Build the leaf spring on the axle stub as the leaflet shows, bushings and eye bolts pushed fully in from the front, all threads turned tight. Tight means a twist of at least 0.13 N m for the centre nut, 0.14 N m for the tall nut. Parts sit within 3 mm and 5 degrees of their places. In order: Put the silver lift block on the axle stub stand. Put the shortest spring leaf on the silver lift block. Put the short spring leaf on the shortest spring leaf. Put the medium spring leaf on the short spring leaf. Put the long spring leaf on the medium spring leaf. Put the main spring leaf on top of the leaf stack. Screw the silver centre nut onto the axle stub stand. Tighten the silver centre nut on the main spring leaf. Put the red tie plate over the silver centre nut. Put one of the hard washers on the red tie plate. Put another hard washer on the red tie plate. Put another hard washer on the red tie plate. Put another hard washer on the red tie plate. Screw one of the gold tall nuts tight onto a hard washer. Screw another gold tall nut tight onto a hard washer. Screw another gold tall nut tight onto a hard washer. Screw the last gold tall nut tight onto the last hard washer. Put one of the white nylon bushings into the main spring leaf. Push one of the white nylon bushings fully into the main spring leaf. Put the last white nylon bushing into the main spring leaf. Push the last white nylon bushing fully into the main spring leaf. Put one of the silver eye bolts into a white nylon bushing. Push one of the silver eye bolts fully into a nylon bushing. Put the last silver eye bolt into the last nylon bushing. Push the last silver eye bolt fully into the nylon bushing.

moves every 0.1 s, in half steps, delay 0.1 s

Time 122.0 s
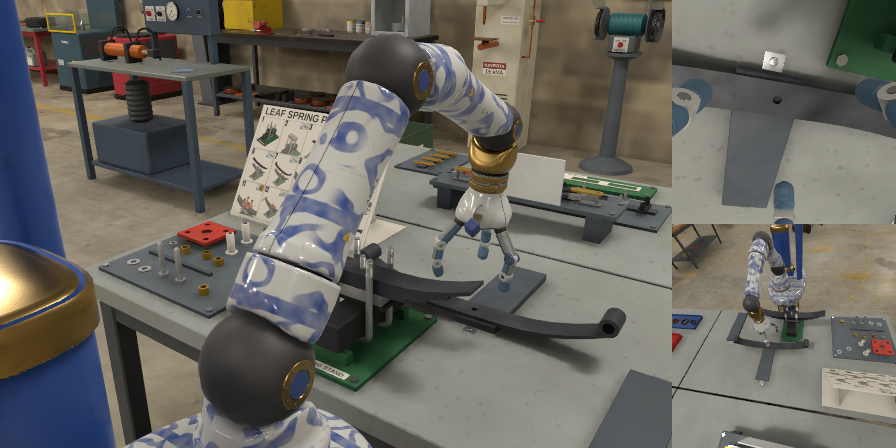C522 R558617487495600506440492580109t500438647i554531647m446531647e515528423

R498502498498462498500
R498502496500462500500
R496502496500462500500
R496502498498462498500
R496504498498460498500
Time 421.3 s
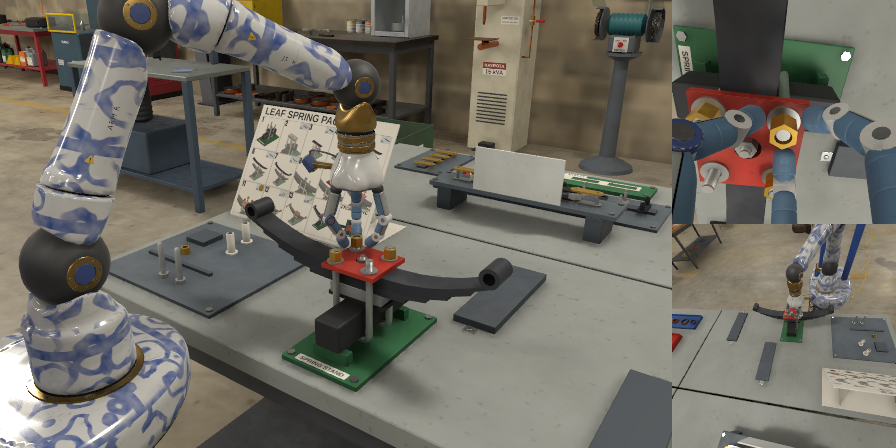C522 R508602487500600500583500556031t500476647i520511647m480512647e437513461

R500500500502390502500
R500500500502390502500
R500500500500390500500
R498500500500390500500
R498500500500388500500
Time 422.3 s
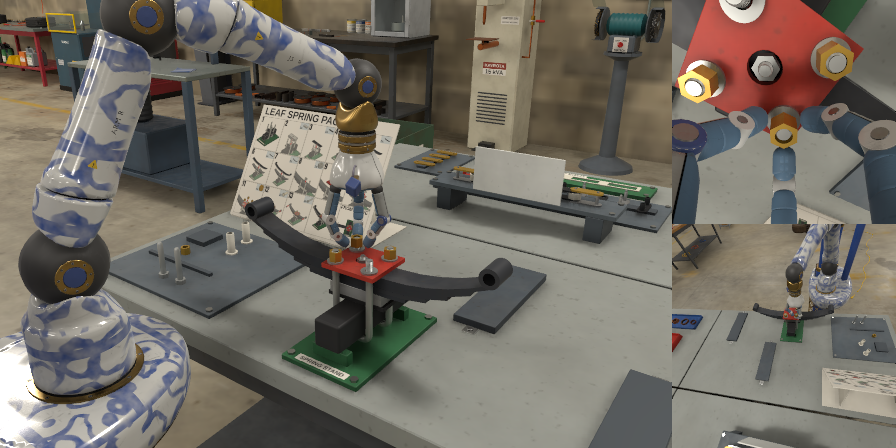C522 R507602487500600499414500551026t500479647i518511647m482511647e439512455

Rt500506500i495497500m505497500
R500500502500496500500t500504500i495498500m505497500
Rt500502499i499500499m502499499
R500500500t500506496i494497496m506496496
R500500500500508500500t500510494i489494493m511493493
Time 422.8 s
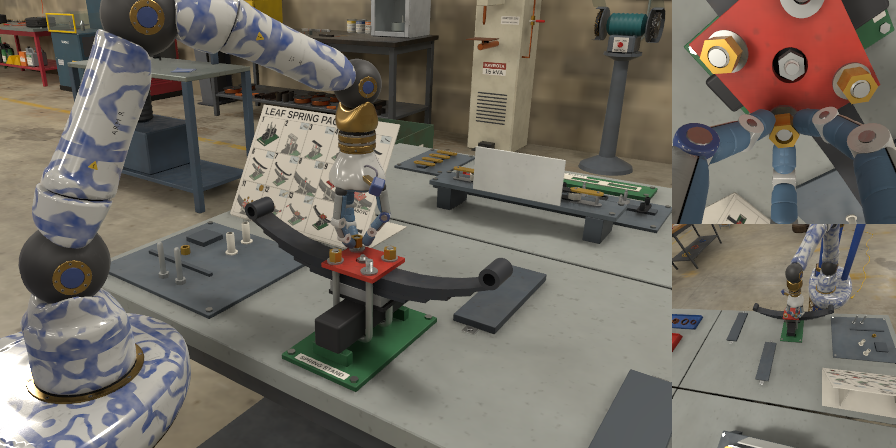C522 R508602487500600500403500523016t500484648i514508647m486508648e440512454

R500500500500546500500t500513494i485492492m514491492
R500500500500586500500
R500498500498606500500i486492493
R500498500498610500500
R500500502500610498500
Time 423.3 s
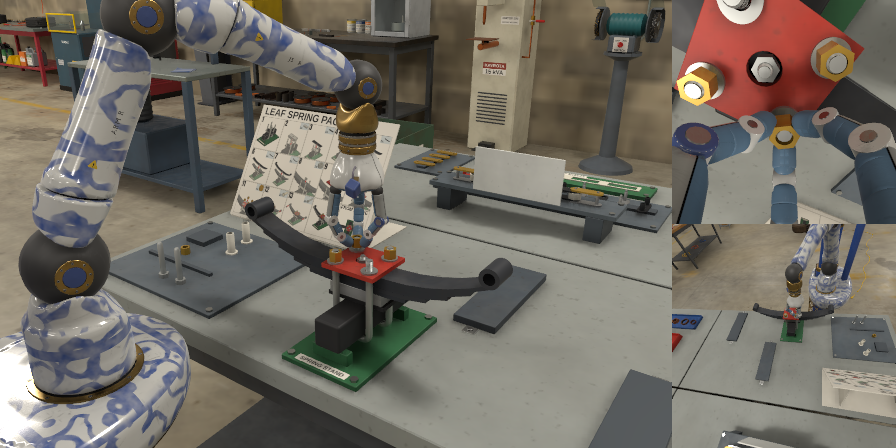C522 R508602487500600500426500568014t500485647i513508646m487508646e439512455

R500500500500610498500
R500498500500612500500
R500500502500612500500
R500500502500610500500
R500498500498610500500
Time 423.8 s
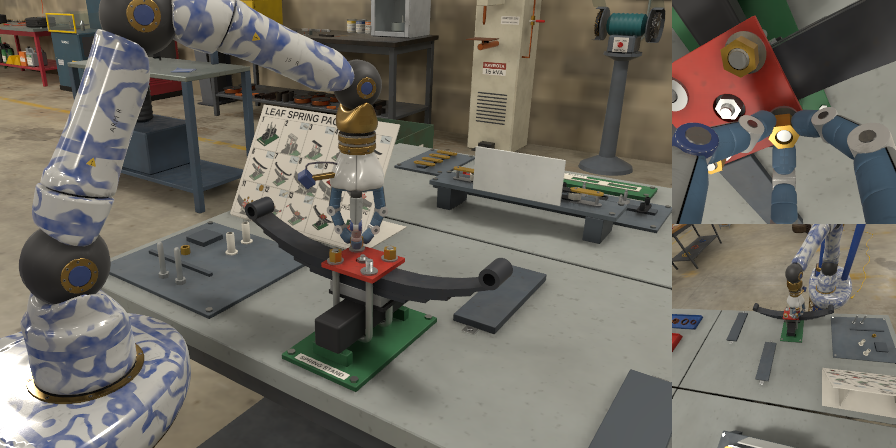C522 R508602487500600500518500598014t500485647i513507646m487508646e438512458

R500498500498612500500
R500500500500612498500
R500500500500610498500
R500498502500610498500
R500498502500610498500
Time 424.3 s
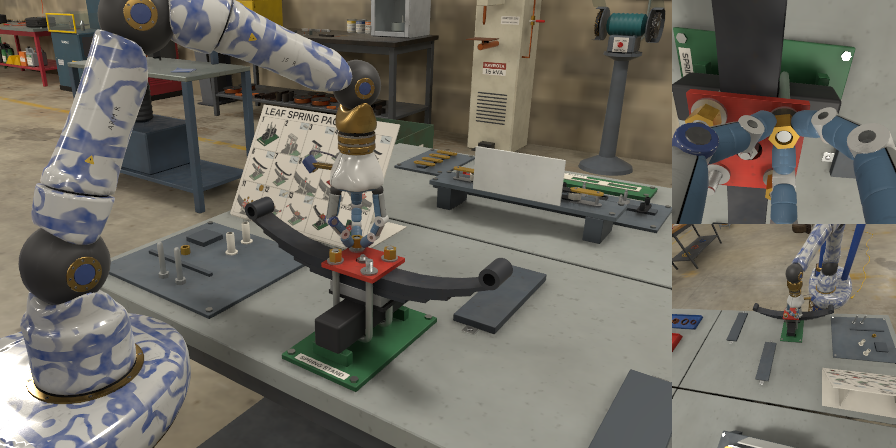C522 R507603487500600500593500537014t500485647i513507646m487508647e436513461

R500498500500610498500e490504521
R500498500500612500500
R500498502500612500500
R500498500500610498500
R500498500500610498500
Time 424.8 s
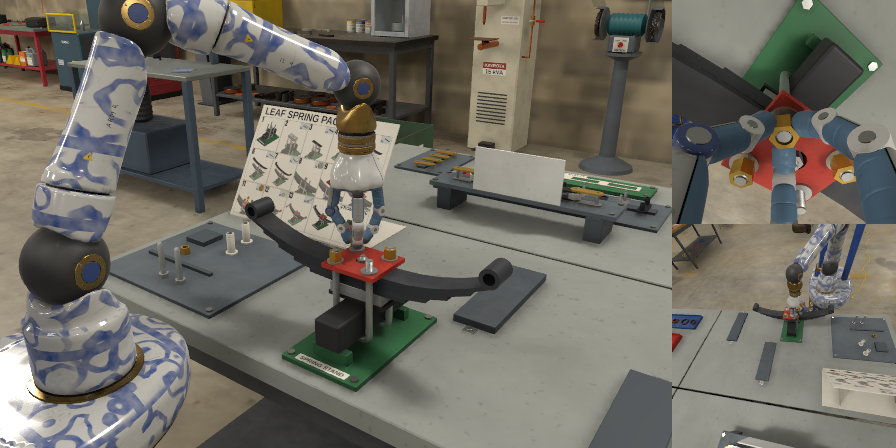C522 R507603487499600500581501441014t500485647i513507646m487508647e434514466

R500498500500610498500
R500498500500610498500
R500498502500610498500
R500498502500612500500
R500498502500612500500
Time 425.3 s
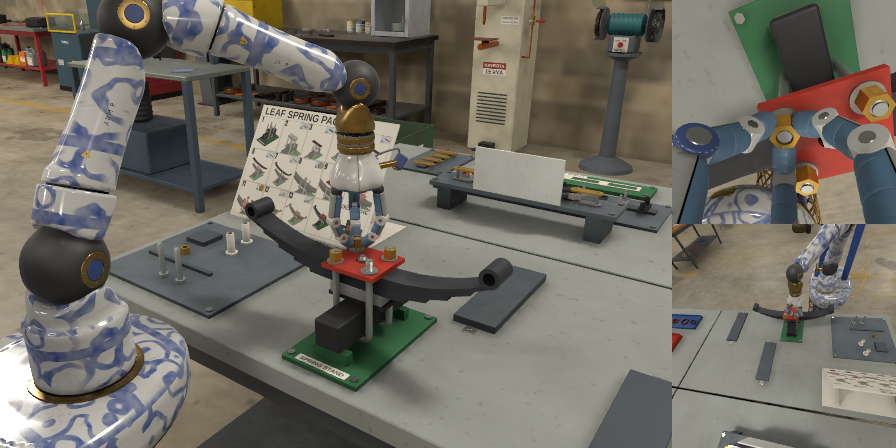C522 R508603487500600500494500400014t500486647i513508647m487508647e432515471

R500498502500604498500t500508496i490493494m511493494
R500496502500566498500t500503499i496498498m504498498
Rt500499500i500501500m499500500
Rt500499500i500501500m498500500
Rt500498500i501500500m498500500
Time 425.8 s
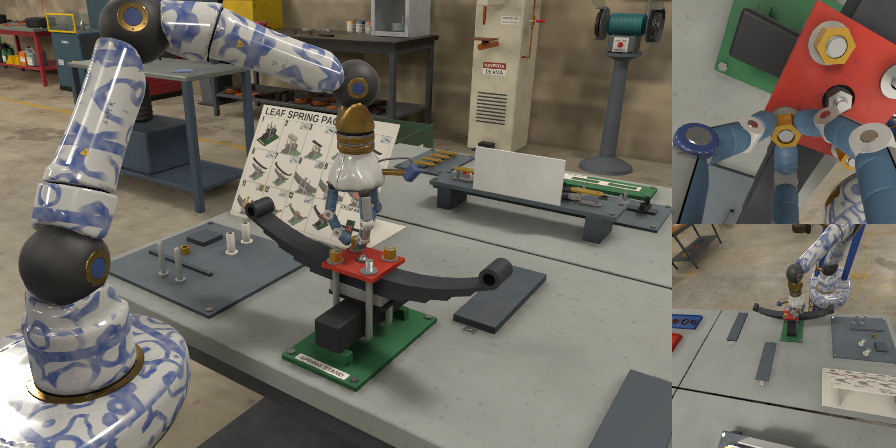C522 R508603487500600500431500428016t500485647i515509647m487510647e431518476

Rt500497500i501501500m498500500
Rt500494500i504502499m495502500
Rt500493500i506503499m495503500
Ri504502499
Ri502501500m498501500
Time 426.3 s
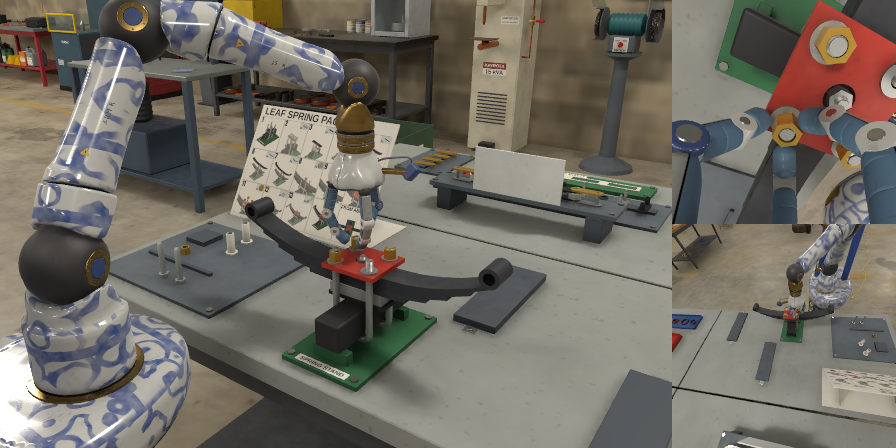C522 R508603487500600500431500427027t500479647i519511647m482511647e431517476

R500500498500494500500
R500500498498456500500
R500500500498414502500
R500500500500394502500
R500500498500390502500
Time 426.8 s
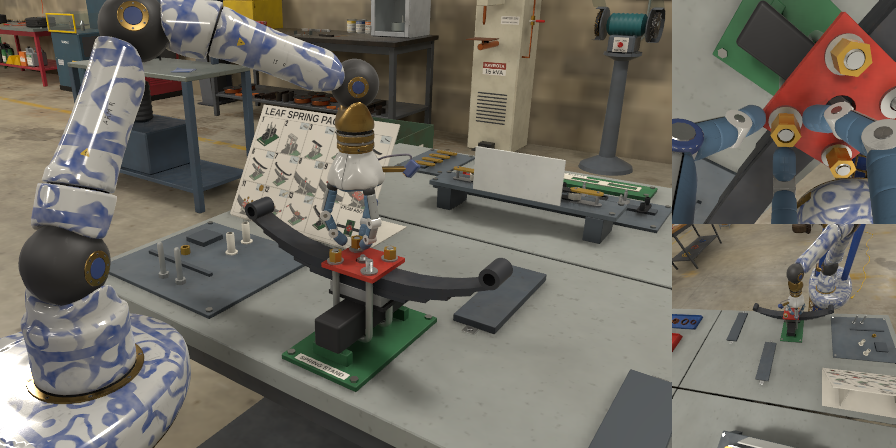C522 R508603487500600499457500410031t500476647i521512647m480512647e431516474

R500500498500390502500
R500500500500390502500
R500500500502390502500
R500500500502390502500e506494484
R500500500500390500500
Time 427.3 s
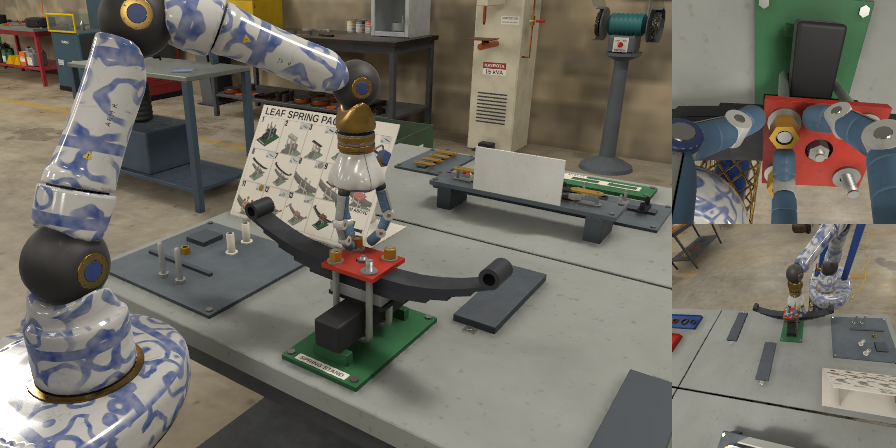C522 R508603487500600500553500415031t500476647i521512647m480512647e434514467

R500500500500388500500
R500500498500388502500
R500500498500390502500
R500500500500390502500
R500500500500390502500
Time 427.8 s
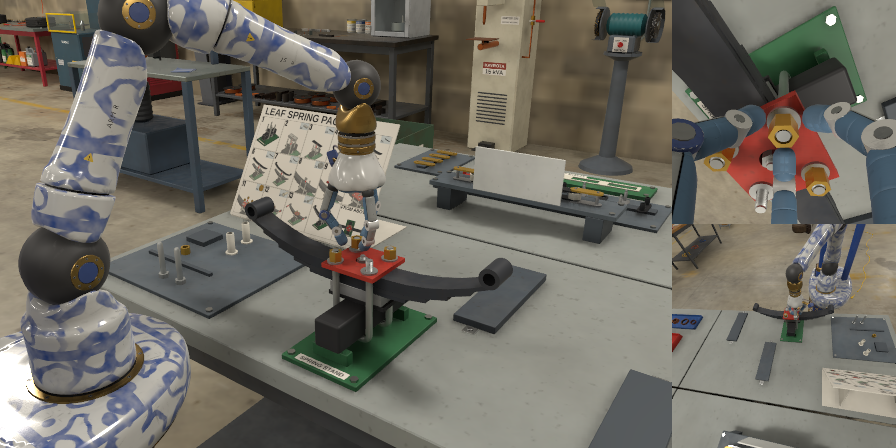C522 R508603487500600500600500499031t500476647i521512647m480512647e436513463

R500500500500390502500
R500500500500390500500
R500500500502390500500
R500500500500390502500
R500500500500388502500
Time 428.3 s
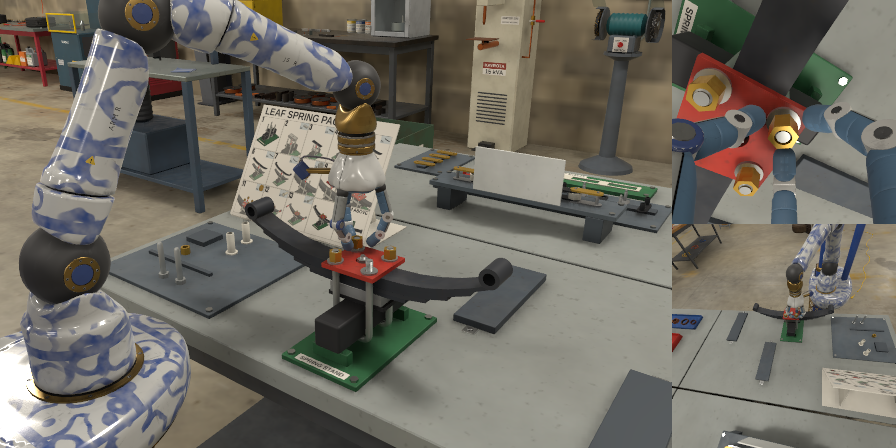C522 R507603487500600500554500584031t500476647i521512647m480512647e437512459

R500500500500388502500
R500500500502390500500
R500500500500390500500
R500500500500390500500e502500496
R500500500500390502500t500504500i497499500m504498500
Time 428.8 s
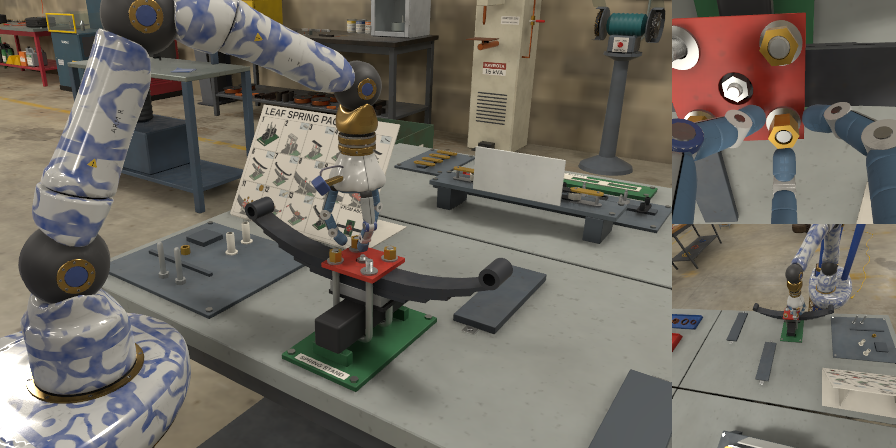C522 R508603487500600500458500591031t500476647i521512647m480512647e439512456

R500500500500390502500t500506500i496498500m505497500
R500500498502396500500t500506500i496497500m505497500
R500498498502434500500t500506500i496497500m506496500
R500498500500474500500t500506500i495497500m506496500
Rt500506499i495498500m502499499
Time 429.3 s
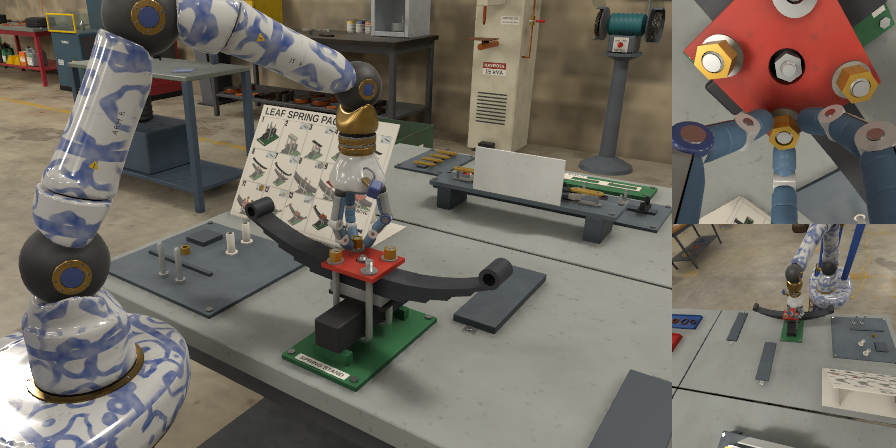C522 R508603487500600500403500525020t500483647i517509647m485509647e440512454

Rt500501499i495497500
Rt500506497i495497497m508495496
Rt500509496i491495495m513492494
Rt500510496i490495494m513492494
R498500500
Rm511492494
hold
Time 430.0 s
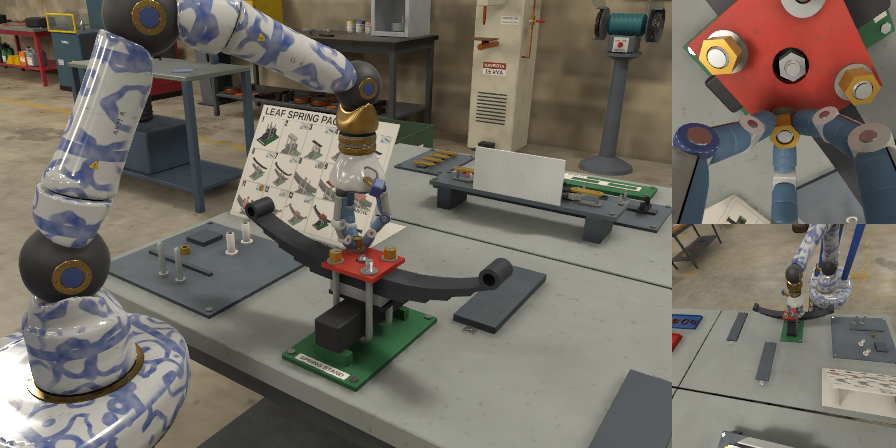C522 R508603487500600500403500523014t500485647i514507647m487508647e440512454

Rt500511495i489494494m512492493
Rt500512494i487494493m514491492
R498500500500524500500t500513494i486493492m515491492
R498500500500568500500
R498500500500600500500
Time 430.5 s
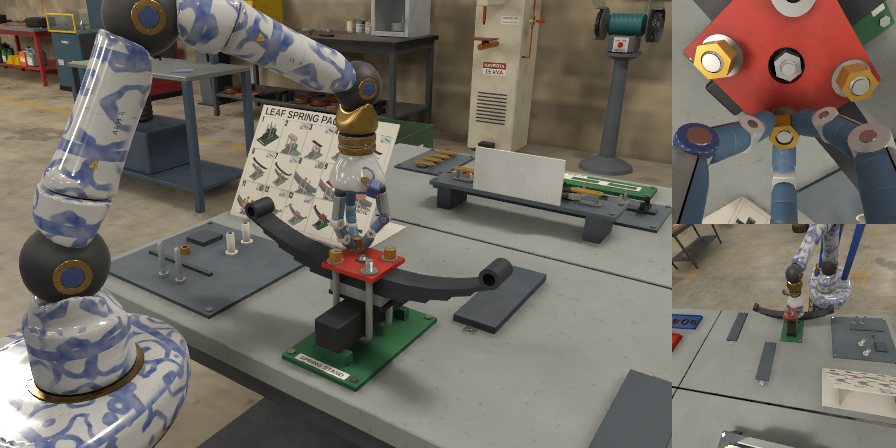C522 R508603487500600500406500535014t500485647i514507646m487507647e440512454

R498500500500610500500
R498500500498612500500
R498500500498612500500
R498500500500612500500
R498500500500612500500
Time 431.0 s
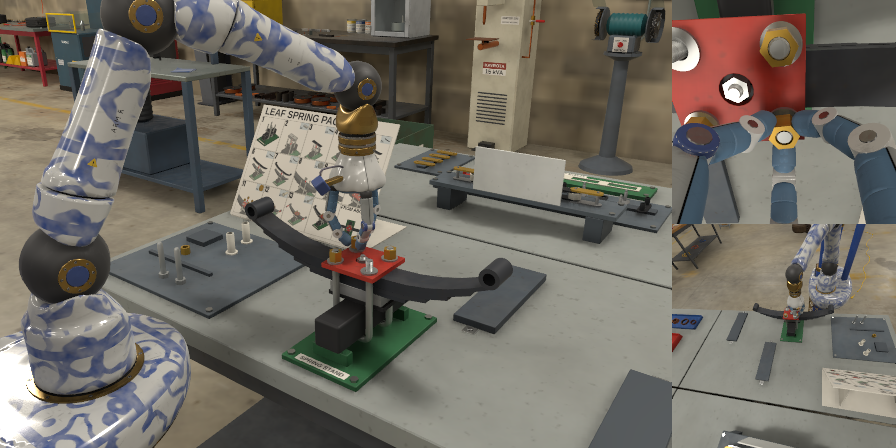C522 R508603487500600500477500597014t500485647i513507646m487507647e439512457

R498500502500612500500
R498500502500612500500
R500500502500612498500
R500500502498612500500
R500498502500612500500
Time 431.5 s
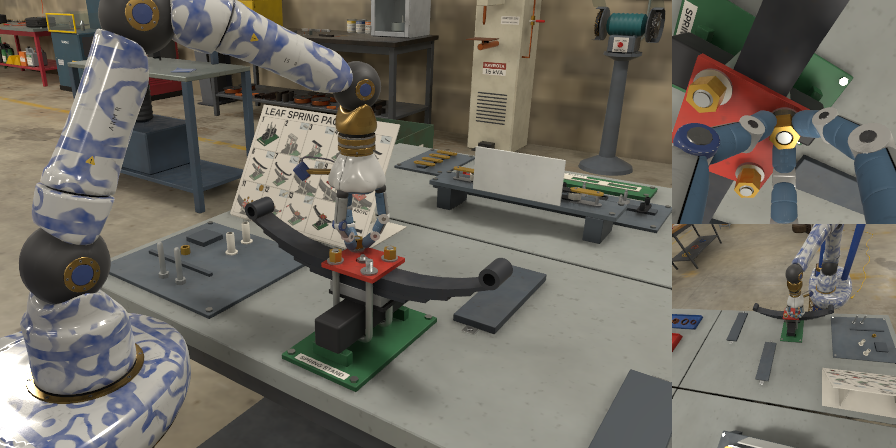C522 R507603487500600500570500571014t500486647i513508646m487508647e437512459

R500498502500612498500
R500498502500612498500
R500498502500612498500e490504521
R500498502500610498500
R500498502500610498500
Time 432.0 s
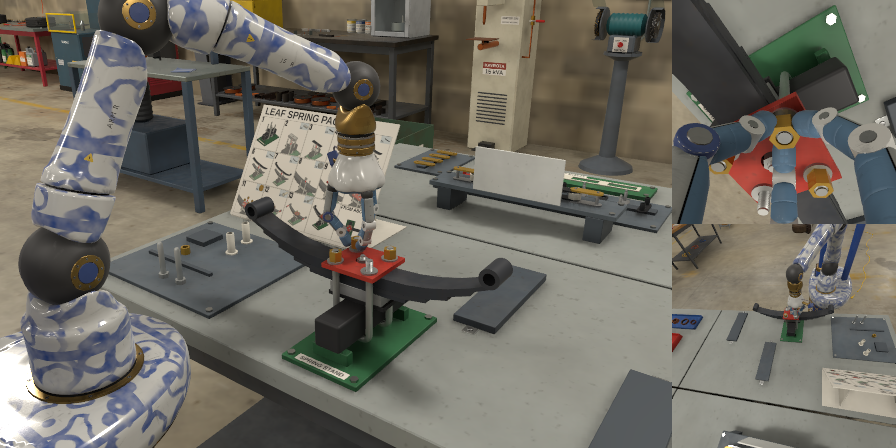C522 R507603487500600500598500478014t500486647i513508646m487508648e435513464

R500498502500610498500
R500498502500610498500
R500498500502612498500
R500498500502612498500i487491492m515489491
R500498500500610498500
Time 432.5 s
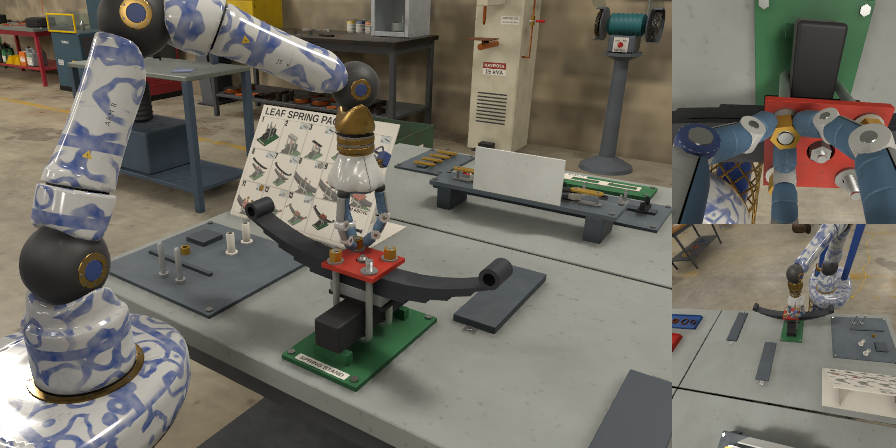C522 R507603487500600500533500406014t500486647i513508646m487508648e433514468

R500496500500610498500
R500496502500610498500
R500496500500610498500
R500496500500586500500t500506497i493496496m508494496
R500496500500544500500t500501500i499500500m500500501
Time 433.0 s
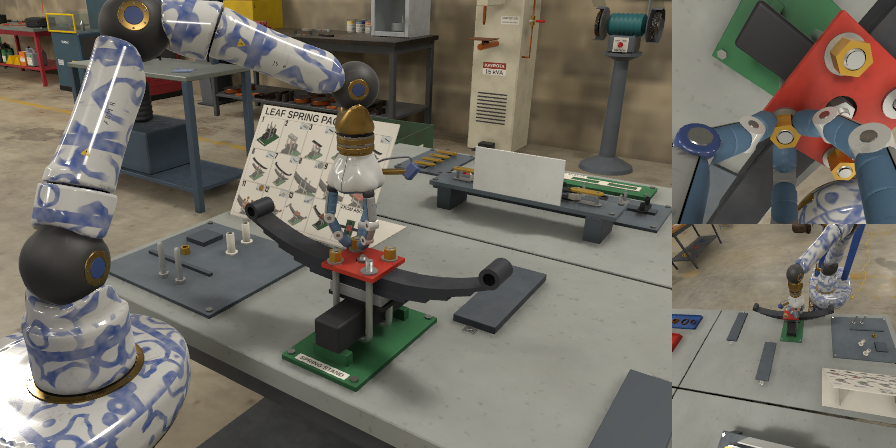C522 R507603487500600500440500420014t500486647i514508647m487508648e431517475

Rt500499500i500501500m499500500
Rt500499500i501501500m499501500
R498498500500500500500t500498499i501501499m498501499
Rt500498499i502501499m498501499
Rt500492499i507505499m493504499
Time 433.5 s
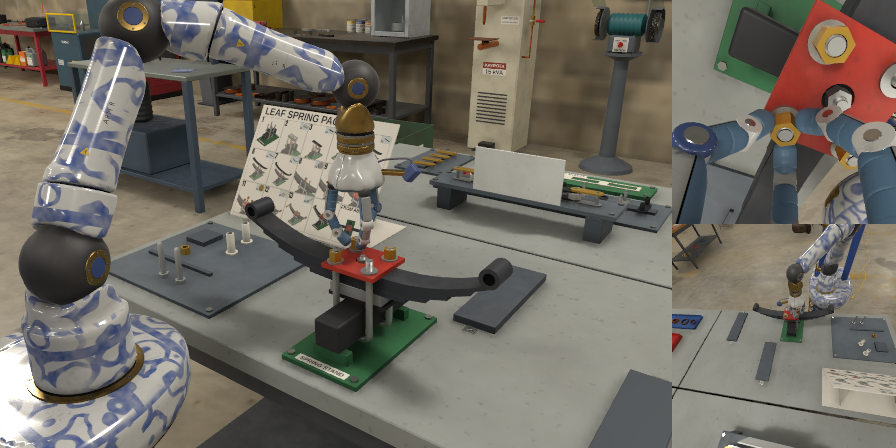C522 R507603487500600500431500427019t500483647i516509647m485509648e431517476

Rt500493500i506504500m494503499
Rt500495500i503502500
Rt500499500m498500500
R500500500500476500500
R500500500500434500500
